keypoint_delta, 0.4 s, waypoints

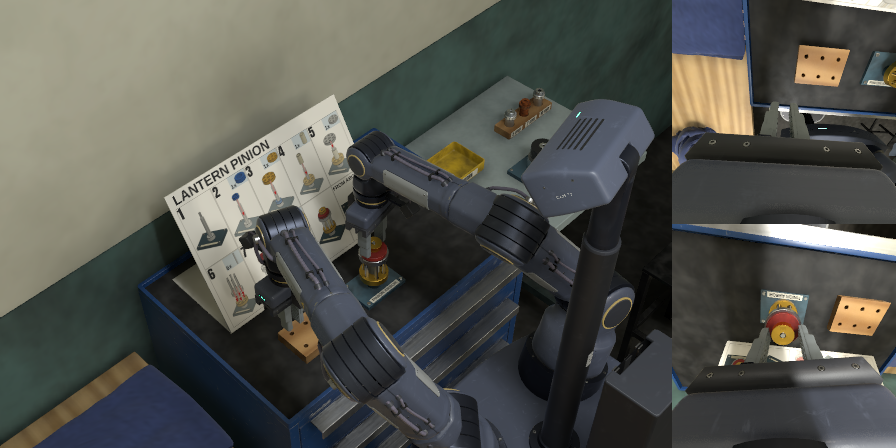R 26 1375 1275, 0 100 0, -57 0 -82, 40. L -119 1342 1067, 0 100 0, 72 0 69, 15. Base. Camera 1504, -2 72 69, 100 3 0

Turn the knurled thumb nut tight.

R501499500464501511538501489 L500500500497500497504500503 B500500500
